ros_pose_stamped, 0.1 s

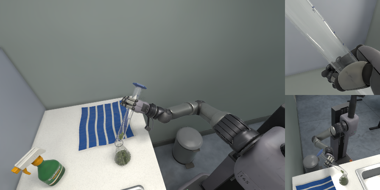R 398 -471 247, 59 -81 0, 47 34 82, 0, tips 11 44 100, 18 40 104, 2 41 103, -10 39 102. Camera 519 -53 687, -34 -65 -68, -88 47 -1
pose: {position: {x: 0.3984, y: -0.4715, z: 0.2473}, orientation: {x: 0.574, y: 0.413, z: 0.004, w: 0.707}}
gripper: {position: 0.0000}
thumb: {thumb_x: 0.0108, thumb_y: 0.0436, thumb_z: 0.0998}
index: {index_x: 0.0176, index_y: 0.0399, index_z: 0.1043}
middle: {middle_x: 0.0018, middle_y: 0.0411, middle_z: 0.1030}
ring: {ring_x: -0.0105, ring_y: 0.0386, ring_z: 0.1021}

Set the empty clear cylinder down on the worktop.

pose: {position: {x: 0.4013, y: -0.4692, z: 0.2503}, orientation: {x: 0.568, y: 0.423, z: -0.007, w: 0.706}}
thumb: {thumb_x: 0.0177, thumb_y: 0.0663, thumb_z: 0.0845}
index: {index_x: 0.0155, index_y: 0.0221, index_z: 0.0946}
middle: {middle_x: 0.0043, middle_y: 0.0354, middle_z: 0.0994}
ring: {ring_x: -0.0105, ring_y: 0.0384, ring_z: 0.1020}
